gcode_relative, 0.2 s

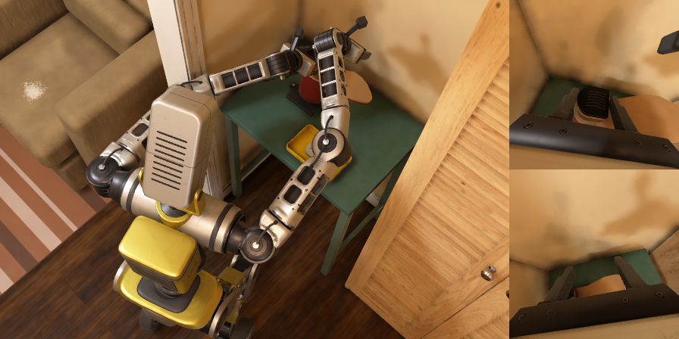R 709 -228 1079, 66 -24 -71, -35 -94 0, 73. L 698 -108 989, 78 -26 -57, -32 -95 0, 56. Base. Camera -377 -416 2399, 41 19 -89, 42 -91 -1

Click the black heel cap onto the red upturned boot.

T2 G91 G1 X-0.5 Y0.0 Z-7.0 A0.0 B0.0 C0.0 S46.1
